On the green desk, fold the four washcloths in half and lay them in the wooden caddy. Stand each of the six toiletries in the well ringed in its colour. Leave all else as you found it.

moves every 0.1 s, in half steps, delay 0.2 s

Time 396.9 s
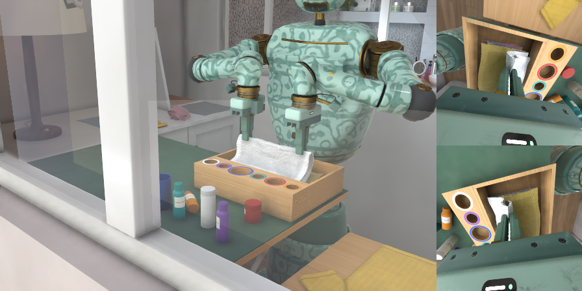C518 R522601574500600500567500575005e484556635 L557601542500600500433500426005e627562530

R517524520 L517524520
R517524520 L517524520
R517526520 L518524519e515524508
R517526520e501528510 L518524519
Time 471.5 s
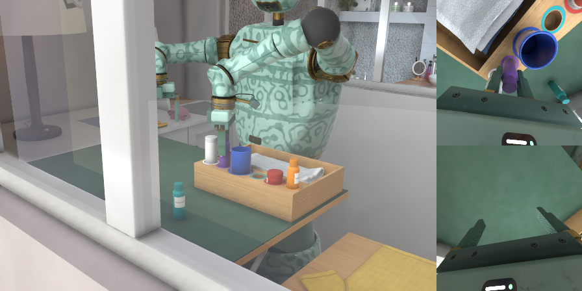C518 R449599618500600500600500509110e433551688 L503604551500600500479500402029e559516519

L501500502500500500497
L501502502500500500497
L501504502
L501506502
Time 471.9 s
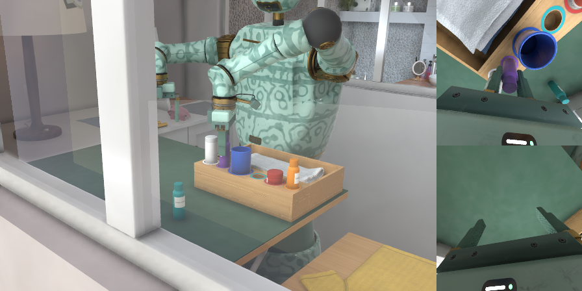C518 R449599618500600500600500509110e433551688 L504604551500600500479500402029e560517519

L501508502500500500497
L500510500
L500512500
L501510502500500500497
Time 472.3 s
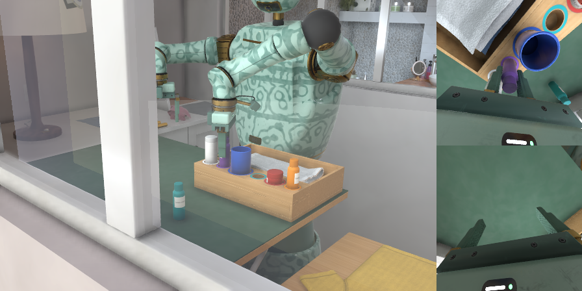C518 R449599618500600500600500509110e433551688 L503605551499600500479500402029e559517519

L501508502500500500497
L501504502500500500497
hold
hold
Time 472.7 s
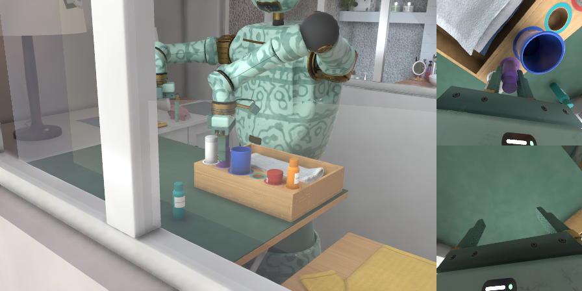C518 R449599618500600500600500509110e433551688 L503608551500600500479500402029e558519518

hold
hold
L502498499500500500515
hold
hold
